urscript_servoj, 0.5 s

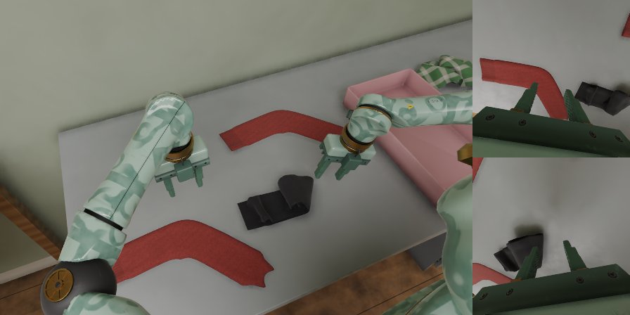R joints 100 47 -95 111 -117 83 -118, 505 -159 63, 9 22 -97, -36 -90 -24, 47. L joints 97 34 -74 86 131 -130 97, 574 191 145, -1 0 -100, -2 -100 0, 52. Torso joints 227. Base. Camera 161 255 750, 56 -26 -78, -43 -90 -1
servoj([1.7459, 0.8172, -1.6618, 1.9309, -2.0493, 1.4479, -2.0671]) # right
rq_move(146) # right
servoj([1.6941, 0.5852, -1.2841, 1.5013, 2.2834, -2.2603, 1.6855]) # left
rq_move(134) # left
set_torso([0.227])
set_base([0.000, 0.000, 0.0000])

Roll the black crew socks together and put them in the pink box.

servoj([1.7459, 0.8179, -1.6620, 1.9301, -2.0483, 1.4476, -2.0691]) # right
servoj([1.6951, 0.5835, -1.2852, 1.5006, 2.2837, -2.2608, 1.6870]) # left
set_base([0.000, 0.044, 0.0002])
